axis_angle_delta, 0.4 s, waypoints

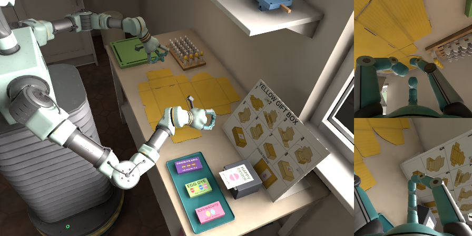R 690 -296 129, 84 9 -53, 36 -84 42, 66, tips 0 -112 126, 6 0 143, -6 0 143. L 665 208 119, 48 -20 -86, 18 98 -13, 9, tips 0 0 147, 16 -9 108, -16 -9 108. Base. Camera 189 -956 1036, 30 60 -74, 90 -43 2

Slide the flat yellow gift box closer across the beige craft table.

right position: 4.2 -1.4 -3.7; rotation: -0.13 -0.19 -0.97 0.5; gripper: 5.2; thumb: 0.0 0.0 0.0; index: -0.6 0.0 -0.3; middle: 0.6 0.0 -0.3
left position: 6.1 -1.1 -5.6; rotation: 0.18 -0.74 -0.64 0.6; gripper: 0.9; thumb: 0.0 0.0 0.0; index: 0.0 0.0 0.0; middle: 0.0 0.0 0.0
base: 0.0 0.0 0.0
